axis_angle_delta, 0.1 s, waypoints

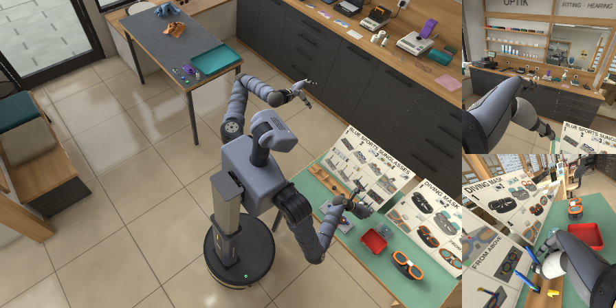R 586 -356 926, 82 6 -57, 7 -100 0, 7, tips 15 31 125, 15 62 125, 6 43 74, -10 41 66, -21 39 60. L 478 150 1403, 69 -44 -57, -70 -62 -36, 96, tips 15 12 123, 21 -106 124, 4 -106 125, -13 -107 122, -28 -104 102. Base. Camera -400 -448 2372, 32 46 -83, 83 -56 1

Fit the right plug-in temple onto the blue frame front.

right position: 0.3 0.0 -0.5; rotation: 0.47 0.55 -0.69 0.9; gripper: 0.6; thumb: 0.0 0.0 0.0; index: 0.0 0.1 0.0; middle: 0.0 0.0 0.0; ring: 0.0 0.0 0.0; little: 0.0 0.0 0.0
left position: 0.0 0.0 0.0
